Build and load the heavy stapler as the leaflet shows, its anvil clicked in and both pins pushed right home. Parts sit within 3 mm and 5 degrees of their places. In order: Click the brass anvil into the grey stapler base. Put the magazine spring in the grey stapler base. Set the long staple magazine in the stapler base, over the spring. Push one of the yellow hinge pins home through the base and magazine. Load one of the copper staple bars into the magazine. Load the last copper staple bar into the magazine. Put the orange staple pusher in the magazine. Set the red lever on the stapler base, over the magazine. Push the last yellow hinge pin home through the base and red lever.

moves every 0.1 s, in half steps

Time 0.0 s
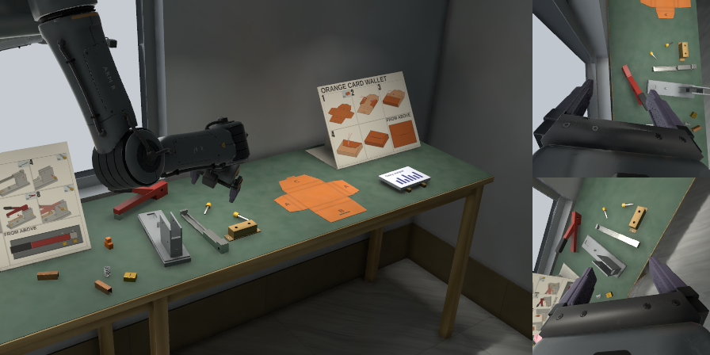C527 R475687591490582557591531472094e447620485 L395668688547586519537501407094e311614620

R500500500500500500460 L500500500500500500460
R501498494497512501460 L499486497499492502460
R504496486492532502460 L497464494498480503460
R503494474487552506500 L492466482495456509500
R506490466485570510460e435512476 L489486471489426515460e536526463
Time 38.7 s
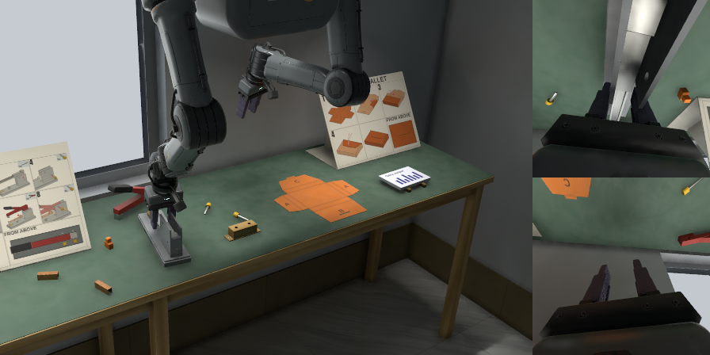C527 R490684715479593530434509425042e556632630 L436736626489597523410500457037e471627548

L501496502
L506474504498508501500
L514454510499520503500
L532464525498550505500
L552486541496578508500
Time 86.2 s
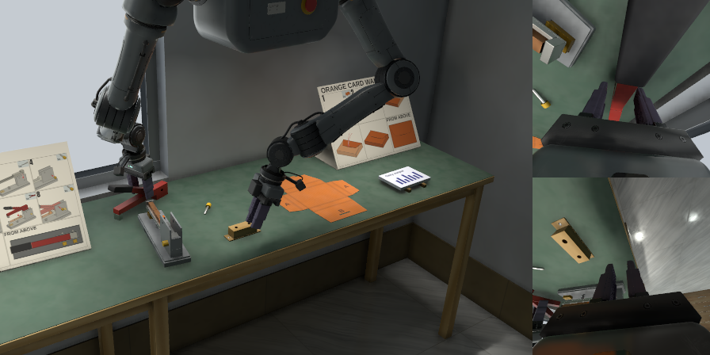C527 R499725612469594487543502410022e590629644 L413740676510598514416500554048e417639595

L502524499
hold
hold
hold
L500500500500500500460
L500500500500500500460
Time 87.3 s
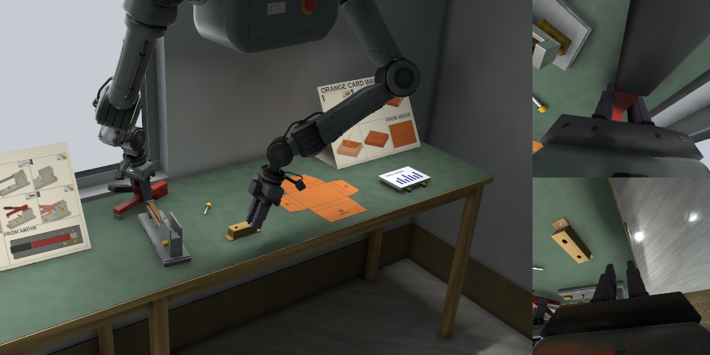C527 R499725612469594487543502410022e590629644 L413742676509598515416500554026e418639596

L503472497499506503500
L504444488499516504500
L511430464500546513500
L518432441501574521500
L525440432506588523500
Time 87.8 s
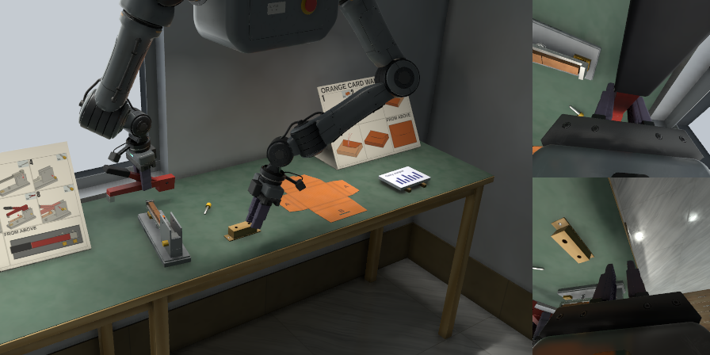C527 R499725612469594487543502410022e590629644 L417727666503599513446490584026e412638584

L529446431510592522500
L531448430512594515500
L533448431511594507500
L533448431506596498500
L536448428499598492500
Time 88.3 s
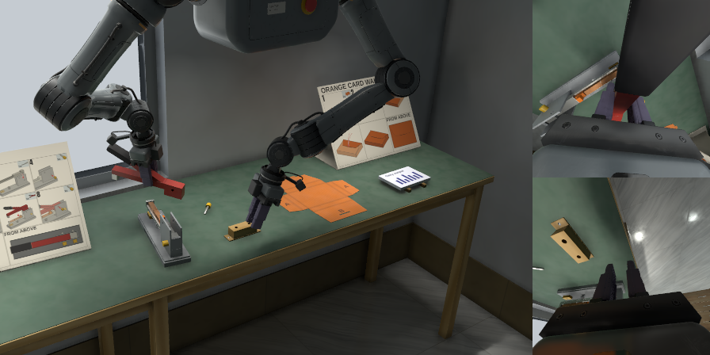C527 R499725612469594487543502410022e590629644 L426712646510598518534480592026e395626565

L536448426494598489500
L534456427490596489500
L528480433486584490500
L520508449487568492500
L514528472492540494500e493500530
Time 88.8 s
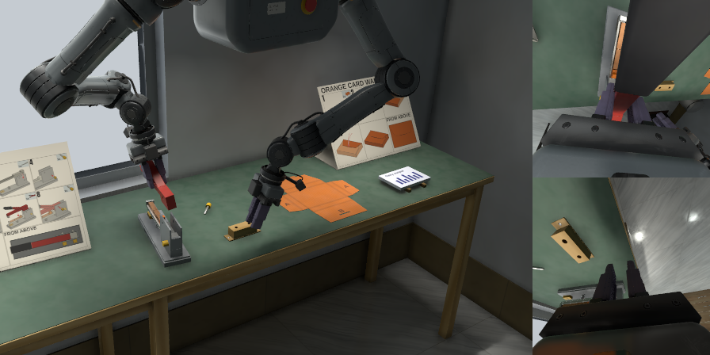C527 R499725612469594487543502410022e590629644 L434707629524597494588481544026e388620568

L505534490497514497500e496500520
L498522501
hold
L499500503
hold
hold
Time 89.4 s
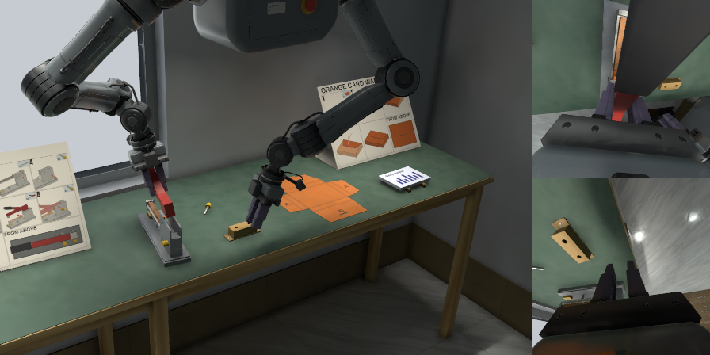C527 R499725612469594487543502410022e590629644 L434712628525597492589481542026e388620570

L499506498
L499516498501498502500
L501516497
L499510498
L497506499
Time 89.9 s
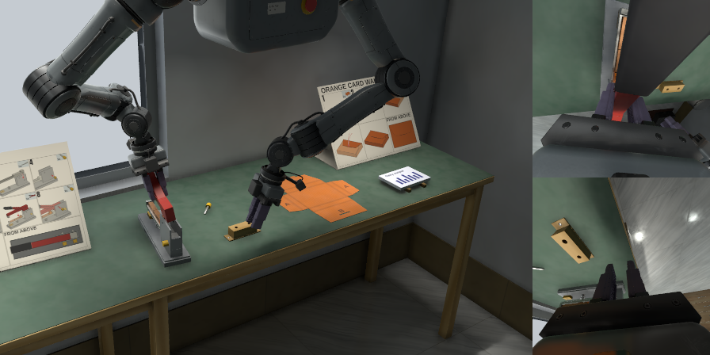C527 R499725612469594487543502410022e590629644 L434715628524597493589481543026e389621570

L497504499
L497502499501500502500
L496500499499500504500
L498502501496500512500
L501506502490500520500
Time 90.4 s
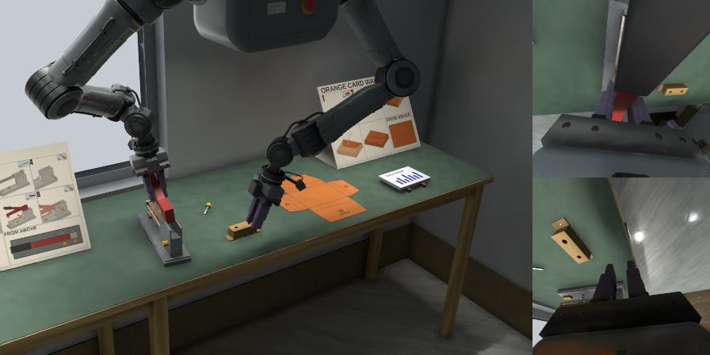C527 R499725612469594487543502410022e590629644 L434716628518598491589488543026e389622571

L503510501489502523500
L503512503492502520500
L503518501
L500522500499500504500
L499524498
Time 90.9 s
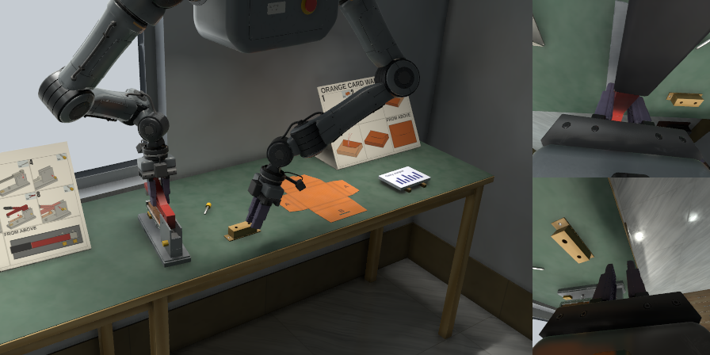C527 R499725612469594487543502410022e590629644 L434721628506599485590500543026e394626579

L500524500500500500500
L500518500
L502510499
L501504497
L501502497
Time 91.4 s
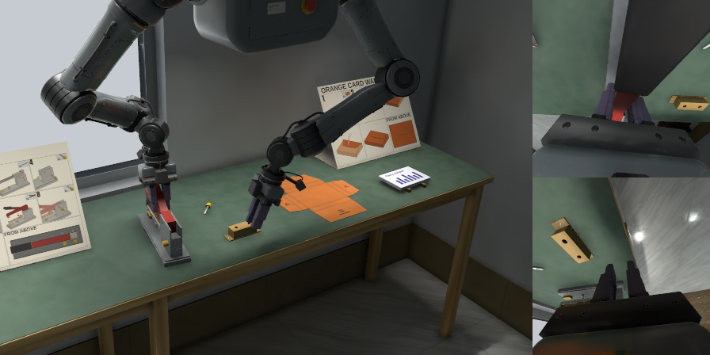C527 R499725612469594487543502410022e590629644 L435725628507599485590500543026e395627579

hold
hold
hold
L500502500501500502516
hold
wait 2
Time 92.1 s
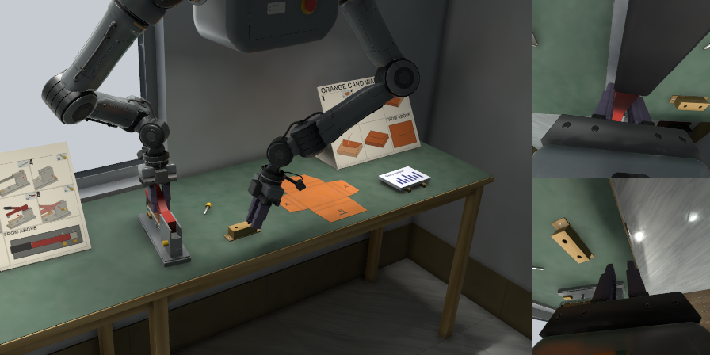C527 R499725612469594487543502410022e590629644 L435725627507599484590501543028e395628579

hold
L500500500502500499500
L499484503504500501500
L499460504510500505500
L498432507518498509500
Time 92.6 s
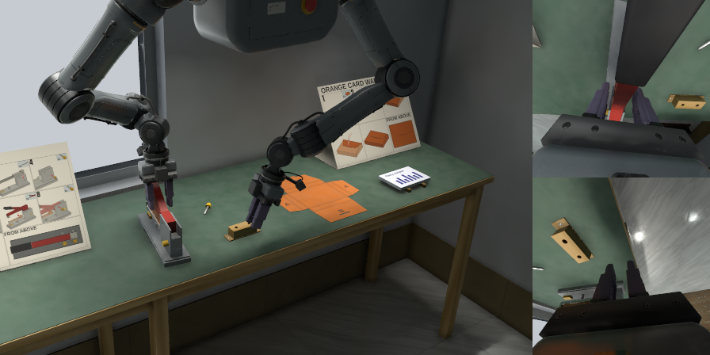C527 R499725612469594487543502410022e590629644 L435721628505599489590500543042e393626577

L499408509525494512500
L508412523527474510500
L523442543522442503500
L536480560518422496500
L539520565513414489500
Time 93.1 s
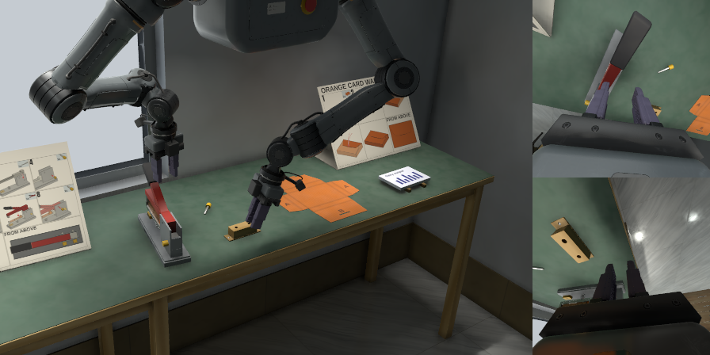C527 R499725612469594487543502410022e590629644 L439704637498599510567494574042e393625571

L539544563509412489500
L539550563509410489500
L537550565508410493500
L536552562505408496500
L536552562500408500500
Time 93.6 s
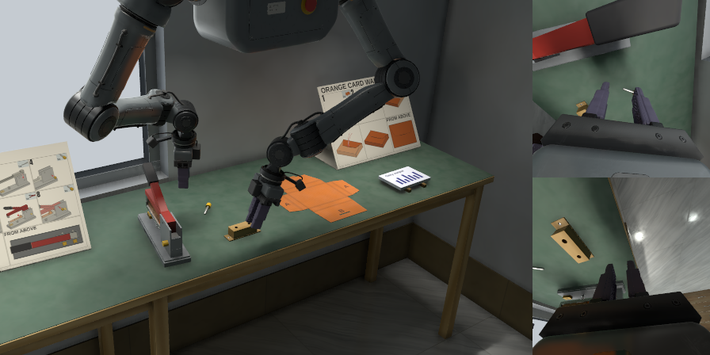C527 R499725612469594487543502410022e590629644 L449717654495599515487484598042e410636575

L536552560494408500500
L537550559489410500500
L538550555486410496500
L537546551485416494500
L534540543487428494500
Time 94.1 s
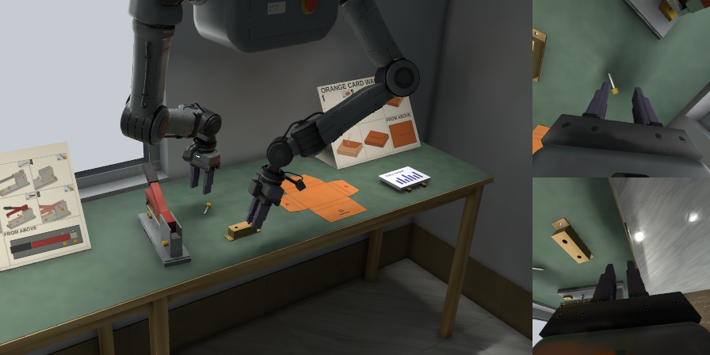C527 R499725612469594487543502410022e590629644 L459731670492600497417495555042e437644593

L527532535492444494500
L519524525494460496500
L512514515497474497500
L506504506
hold
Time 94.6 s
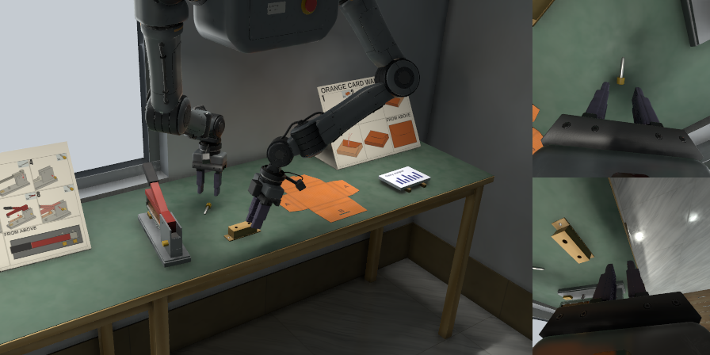C527 R499725612469594487543502410022e590629644 L464736676498599489403500523042e446643603

hold
hold
L501526502500490500500
L501550502501482502500
L501552502501486502500
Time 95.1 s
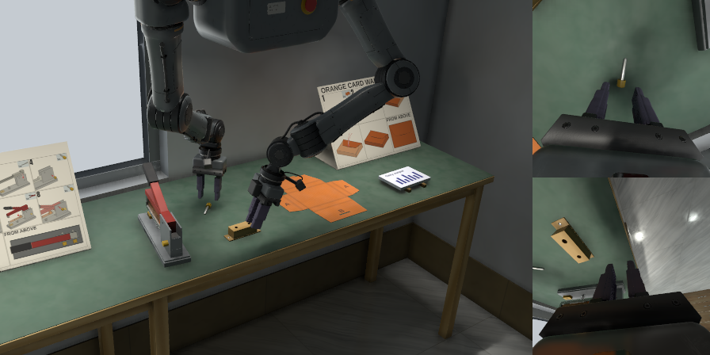C527 R499725612469594487543502410022e590629644 L464742676498599489401500517042e447643606

L500542500
L499524498
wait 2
L500500500500500500460
L500500500500500500460
L500500500500500500460
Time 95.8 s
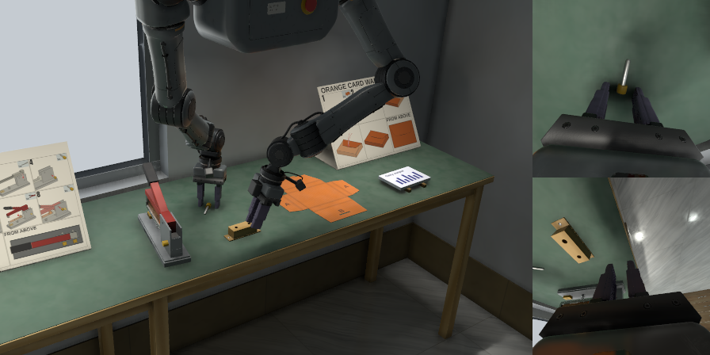C527 R499725612469594487543502410022e590629644 L464748676498599490401500515042e448641610

hold
hold
L500500500500500500473
hold
hold
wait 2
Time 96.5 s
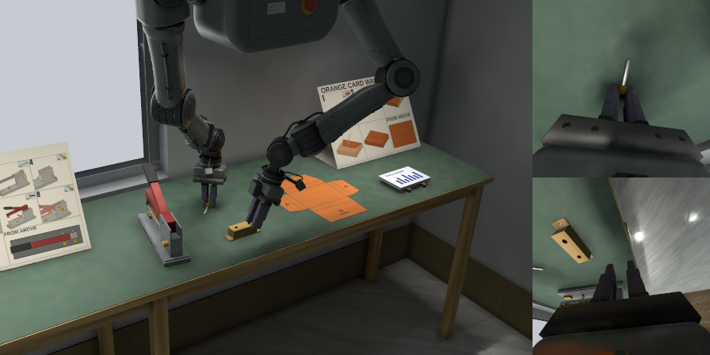C527 R499725612469594487543502410022e590629644 L464748676498599490401500515014e448641610

Le487498506
L501496502502500499500
L499472503506500498500
L501442502510500499500e477516447
L500414500515500499500
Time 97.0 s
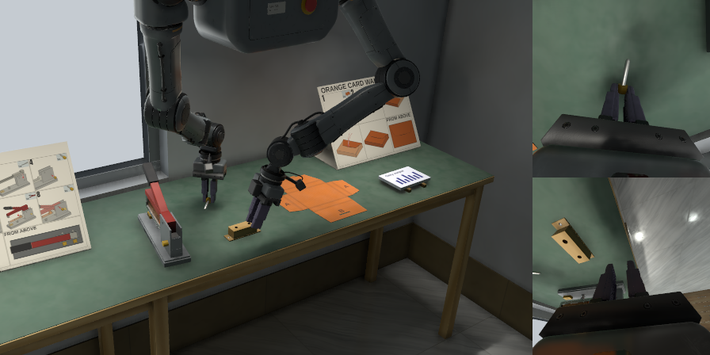C527 R499725612469594487543502410022e590629644 L464741677499600494401499515014e444643604

L499390504517500500500
L499380504519500500500
L498380501521496499500
L487388481518482498500
L475404458514464493500
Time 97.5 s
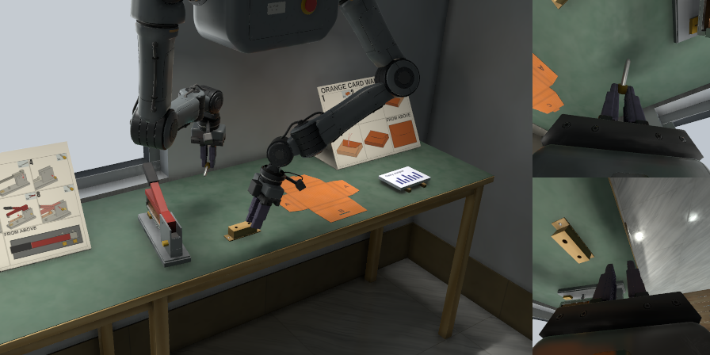C527 R499725613469594487543502410022e590629644 L463710676499599512400498509014e440645583

L461444429509442489500
L450484405503424484500
L444510394500418481500
L445520396502418480500
L446522400504418480500
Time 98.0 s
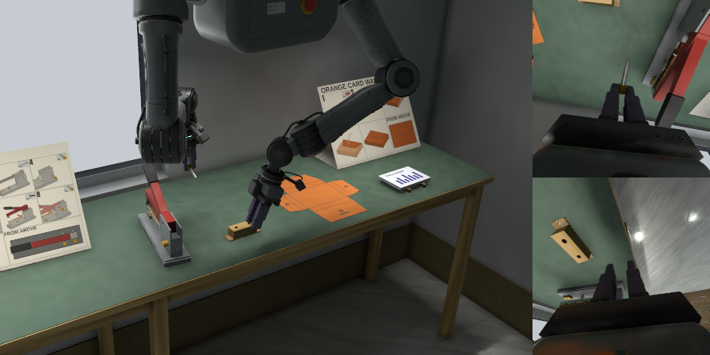C527 R499725612469594487543502410022e590629644 L450705651505598518418514445014e453640552

L442522401504418480500e644448446
L441524398504418480500e648448487
L445524403506426481500e618460516
Re495508523 L469516436504456488500e561480517
Re490516544 L492506477501484496500e515494506
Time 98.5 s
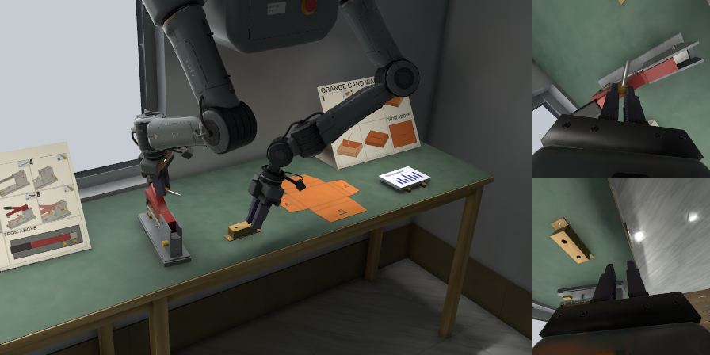C527 R499725612469594487543502410022e590630646 L437710627508596526472527408014e486629548

Re488516551
Re485516550
R487502498495500498500e480516539 L489504481502486495500e507500508
R460502501488500496500e472518516 L465512442508456487500e515498512
R429502503478500493500 L448520412512436481500e517496513
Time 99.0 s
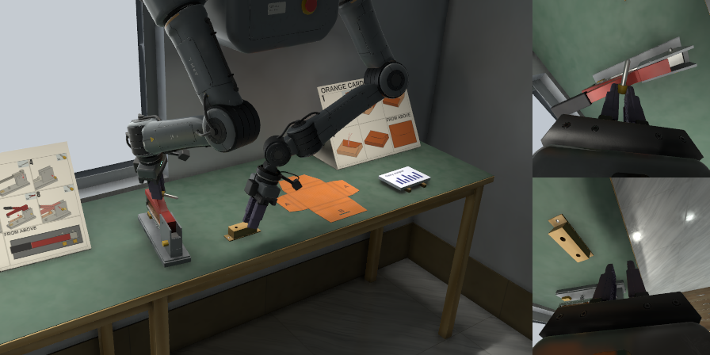C527 R495726613471594484542498409022e585635656 L433712621507595530490531405014e487628549

R406502503471500489500 L448524404516432480500
R393504510466500487500 L453532419516438484500
R385504510463500485500 L464550445511456490500
R387502510461500486500e355528447 L481560469509474495500
R396500506464502487500 L501548491
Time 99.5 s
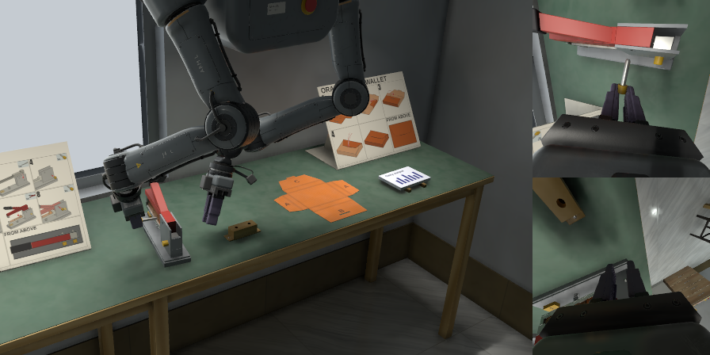C527 R466727615481587455540465415022e557643643 L422723603502589545538541417014e487629551

R414498502471500489500 L517528505502498499500
R436496493483498493500 L515512507
R457496492492500496500e446500515
R481500494497500499500
hold
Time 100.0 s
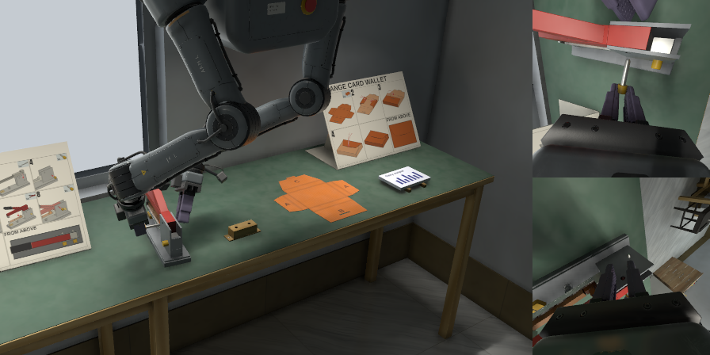C527 R451726614486580442537450422022e534644644 L425727603502589545539541418014e488629552

hold
hold
R498498501 L499500504499500498500
R496498499 L503500508
R494498500 L506498506
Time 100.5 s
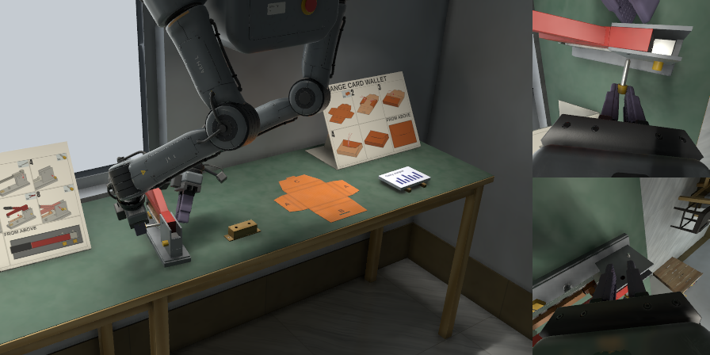C527 R450726614486580442537450422022e534644644 L425727604502589545540541418014e487630552

R494500500e493500511 L511498507e503492490
R496500499e493502517 L515500507e503490484
R495500498e496502514 L515500507e506490485
L520500510e506490487
R493498498 L526500514e507490489
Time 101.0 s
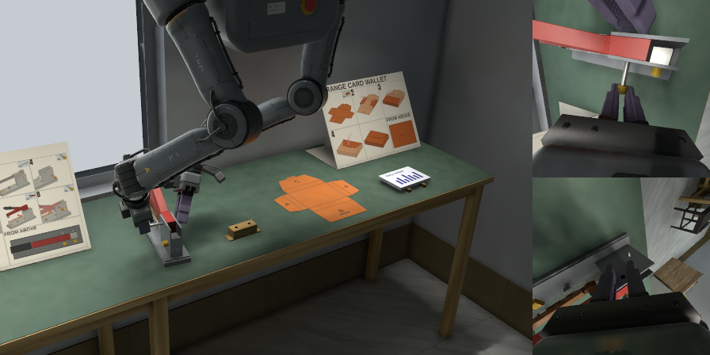C527 R450726614487581442537450422022e533644646 L427727605501590544540540418014e489627549

Le504494494
L518502511
hold
hold
L522502514
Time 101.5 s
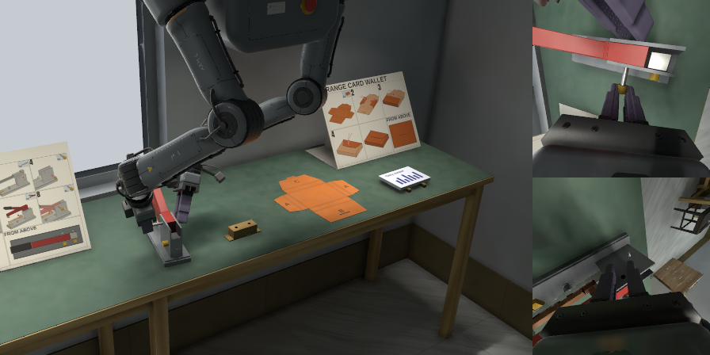C527 R450726614487581443537450422022e532644647 L429726606501590544540540418014e489626548

L529502517
L532502519e511494500
L531502517e506492492
R490496497 L531502517e502492489
L529502517e502492489
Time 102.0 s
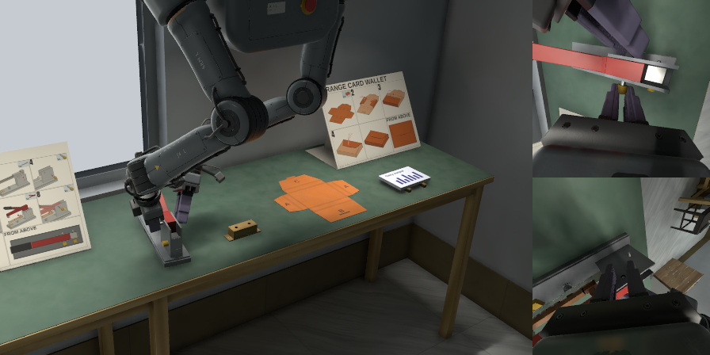C527 R450727614488581443537450422022e532644647 L434726608501590544540540418014e491624547

R488496496 L529502515e505494496
R485496494 L527502516e509496501
L522502514
hold
hold
R493494498 L511502509502502495518
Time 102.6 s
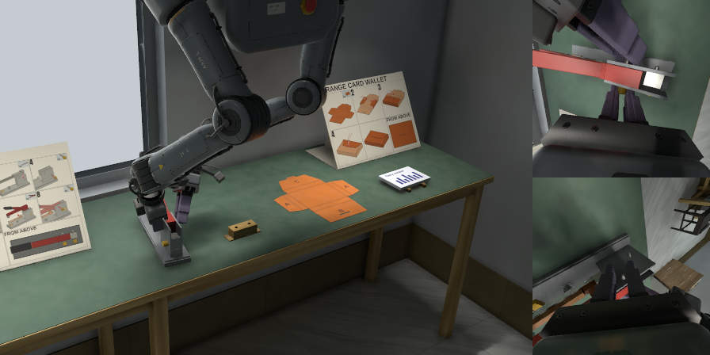C527 R450727614488581443537450422022e532644647 L435726609500590544540540418014e492623546

R500494500 L504500505
L501500504
R501500502
R501500502
hold
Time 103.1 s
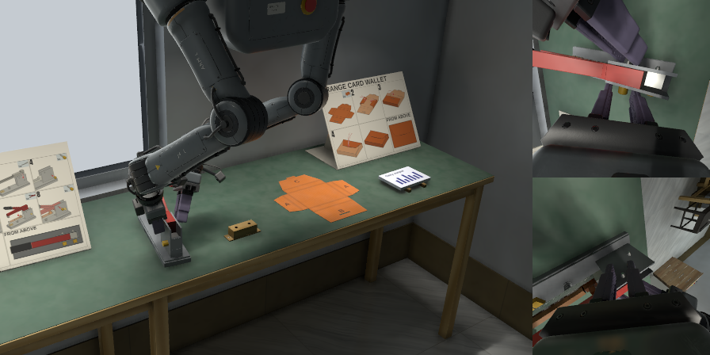C527 R449726614486581442537450422022e533644646 L435726609502589545540540418032e491624546

hold
hold
hold
R503498503 L499498498500500500500
R512482517503502501500 L489482487498500501500
R524462532507504502500 L476460472497498503500
